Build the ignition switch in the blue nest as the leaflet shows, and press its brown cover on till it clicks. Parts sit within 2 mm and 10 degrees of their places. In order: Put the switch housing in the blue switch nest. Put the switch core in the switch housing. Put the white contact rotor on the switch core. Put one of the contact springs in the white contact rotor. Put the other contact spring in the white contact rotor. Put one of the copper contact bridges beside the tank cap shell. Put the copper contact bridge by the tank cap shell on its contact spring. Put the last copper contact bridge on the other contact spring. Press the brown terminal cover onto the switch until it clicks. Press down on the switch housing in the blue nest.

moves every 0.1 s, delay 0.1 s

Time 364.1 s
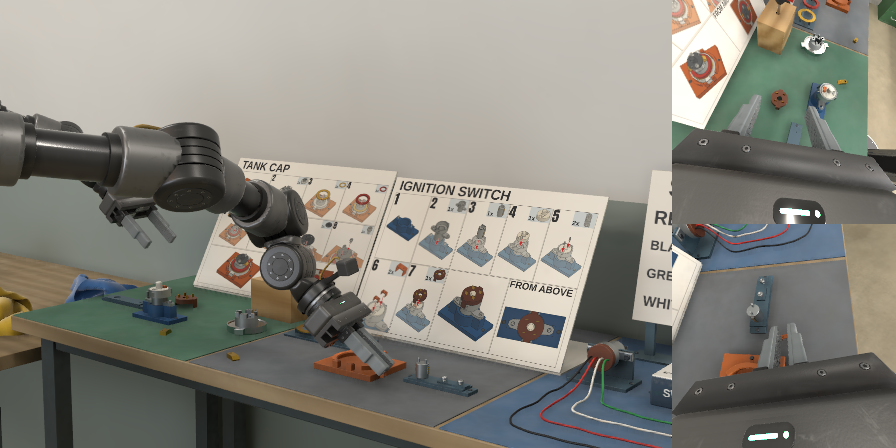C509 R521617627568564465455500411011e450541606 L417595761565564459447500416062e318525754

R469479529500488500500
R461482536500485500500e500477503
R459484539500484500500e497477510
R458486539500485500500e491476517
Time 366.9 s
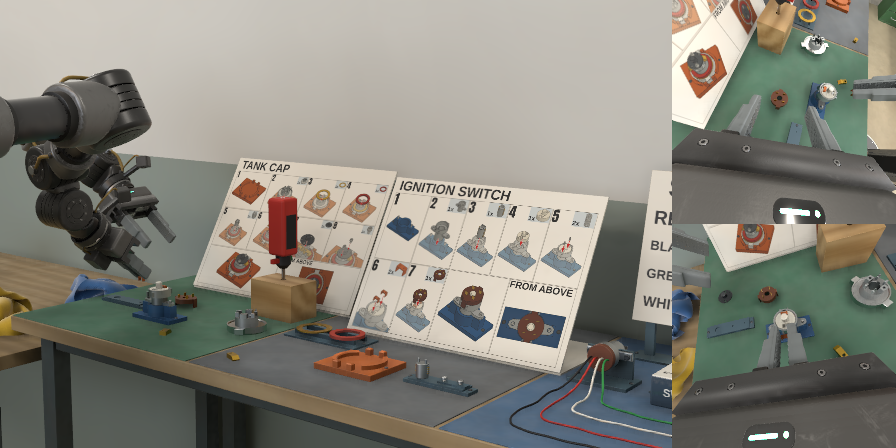C509 R416602721550564558576500435011e418523644 L417595761565564459447500415062e318525754

hold
hold
R506500506
R511500512
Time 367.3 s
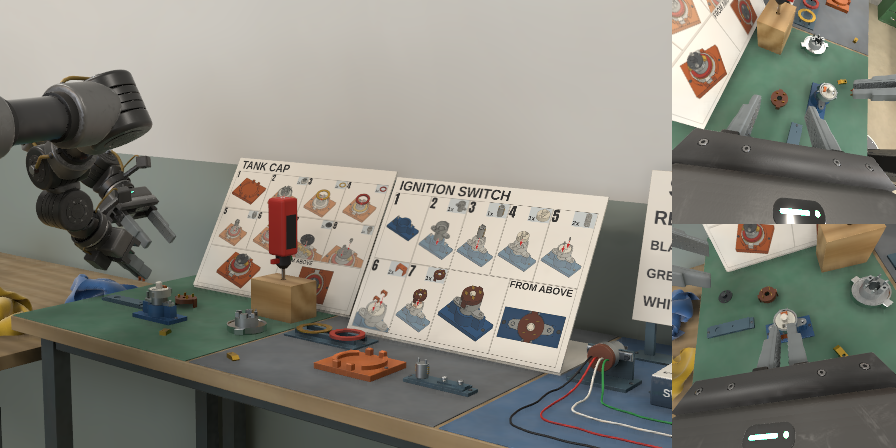C509 R416602722550564558576500435011e418523644 L417595761565564459447500415062e318525754

R513502514
R510504511
R506506506
R502507502
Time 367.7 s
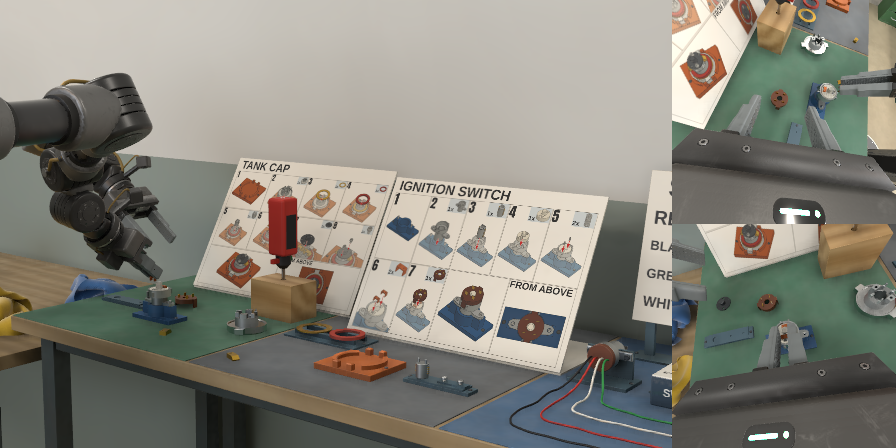C509 R420603726550564558576500435011e418525644 L417595761565564459447500415062e318525754

R500507500
R500506500e502509499
R500505500e504511498
Re505510498
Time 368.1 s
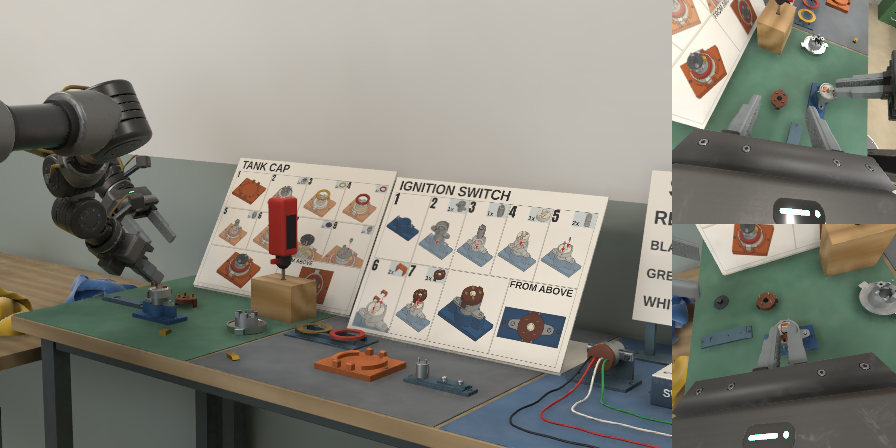C509 R420606727550564558576500435011e418527644 L417595761565564459447500415062e318525754

hold
hold
hold
hold
R500501499
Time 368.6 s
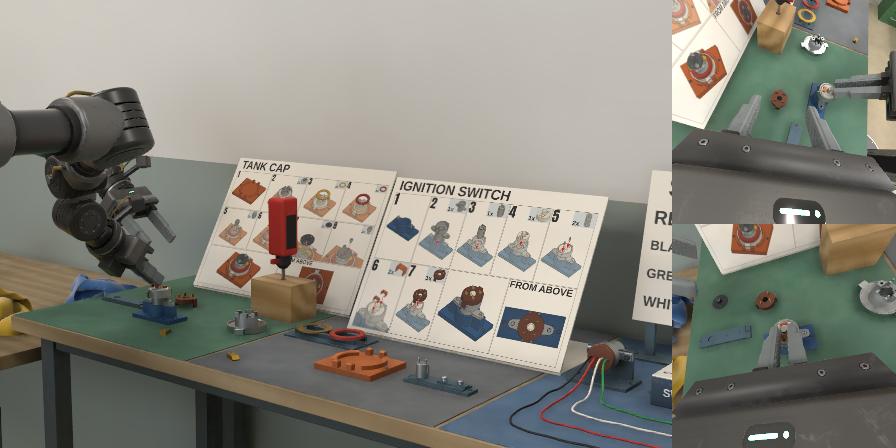C509 R421607727550564558576500435011e419529643 L417594761565564459447500415062e318526754

R500502499499500500500 L500500500
R500502499
R499502500
R499503500
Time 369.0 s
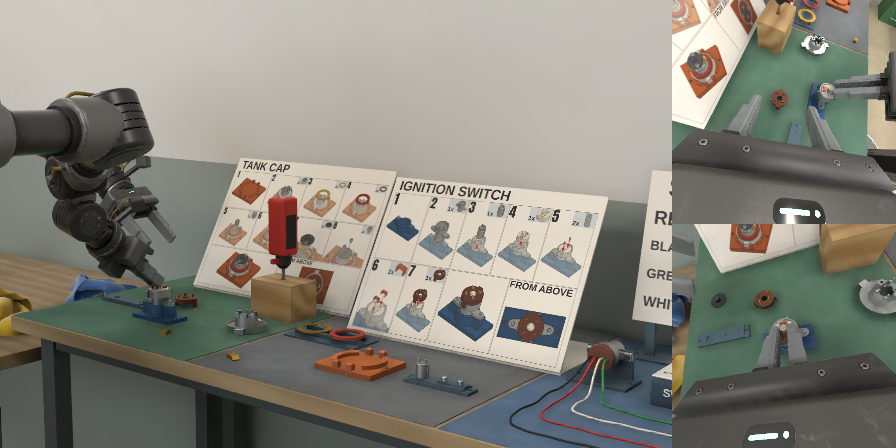C509 R421607727550565558576500435011e419530643 L417595761565564459447500415062e318526754

R500503500
hold
hold
hold
hold
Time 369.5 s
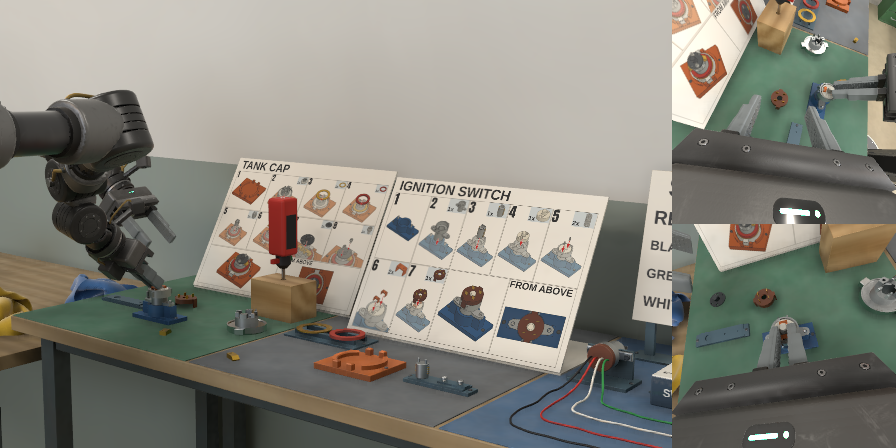C509 R420608727550565558576500435011e419530643 L417595761565564459447500415062e318526754

R500500500500500500510
R500500500500500500505
hold
hold
hold
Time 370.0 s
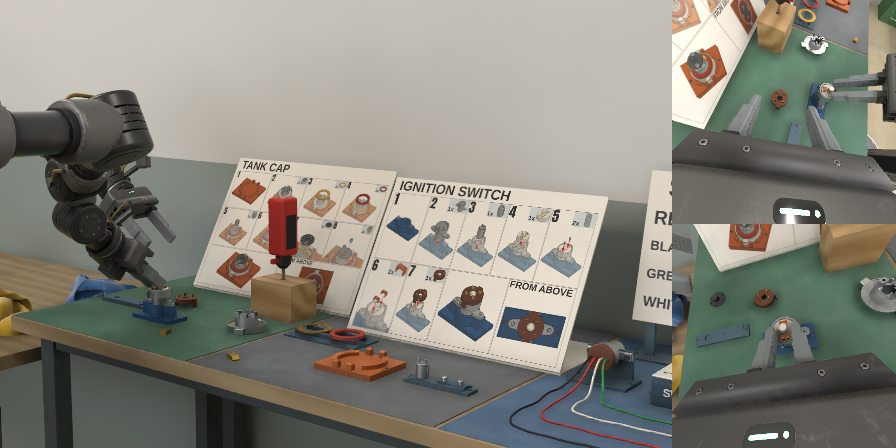C509 R421608727550565558576500435016e419531643 L417595761565564459447500415062e318526754

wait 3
R500494499 L503510498
R500486499 L506522496
R503478495 L509535493
R507475488 L510538493
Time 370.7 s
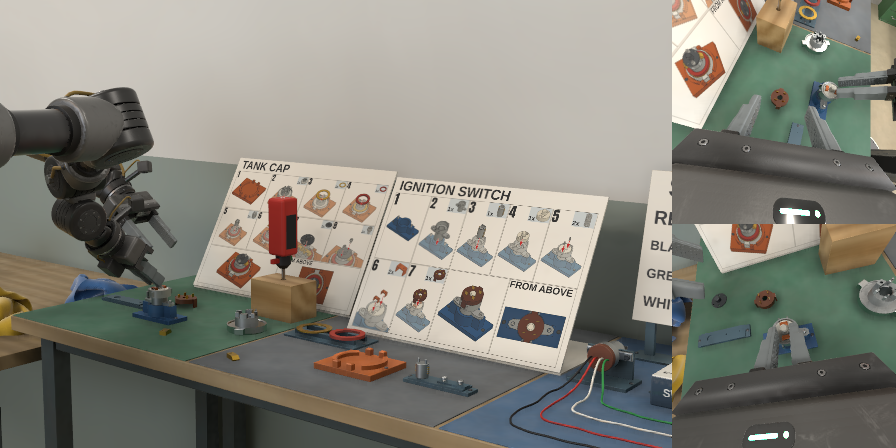C509 R420606727550564558576500435016e419529643 L418598760564564459446500416062e320528753

R515476473 L508533494
R522481460499500501500 L506523496
R526485451 L503511498
R526487450499499501500
